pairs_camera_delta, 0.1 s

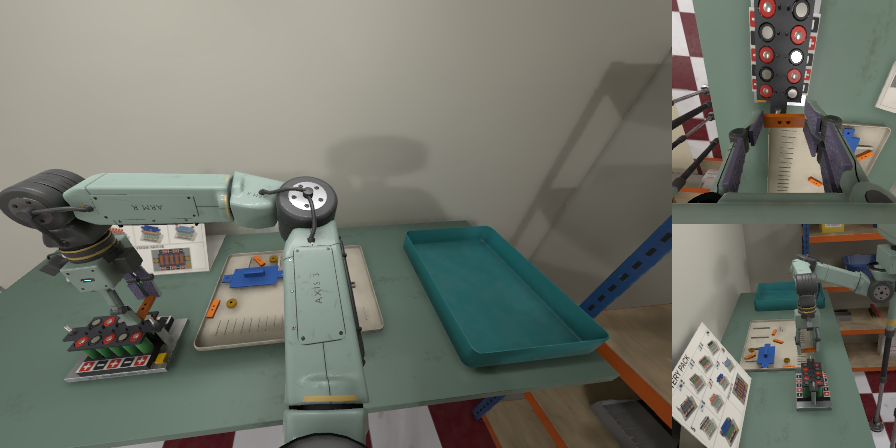R -404 164 471, 1 82 58, -18 -57 80, 51. Base. Camera 559, 0 -81 -58

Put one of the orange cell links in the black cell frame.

position x=-22 y=+23 z=+3 rotation rx=+0.0 ry=+3.0 rz=+2.7 grip=-10
